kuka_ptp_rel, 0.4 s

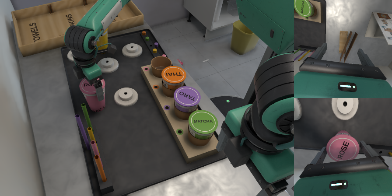R joints 81 13 -89 58 -97 85 -150, 736 -67 865, 0 0 -100, -27 96 0, 106. L joints 101 69 -83 99 97 -106 30, 547 453 1097, 0 -1 -100, 1 100 -1, 99. Torso joints 608. Camera 764 569 1516, -22 -61 -76, -94 35 -1

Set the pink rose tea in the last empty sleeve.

R: PTP_REL {A1 -0.08, A2 0.31, A3 0.13, A4 0.40, A5 0.06, A6 -0.29, A7 0.07}
R: GRIP(87.0)
